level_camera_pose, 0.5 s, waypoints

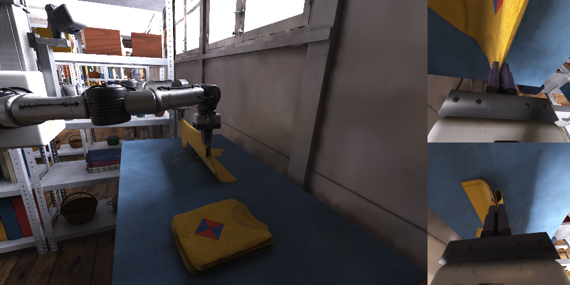R -20 244 765, 0 100 0, -93 0 -37, 4. L -178 244 1165, 0 100 0, -93 0 -36, 5. Base. Camera 437, 1 31 95, 100 -3 0
R495561441500600500407500463004 L456561541500600500407500464005 B500500500

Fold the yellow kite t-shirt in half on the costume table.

R497558442500600500407500463000 L457558542500600500407500464000
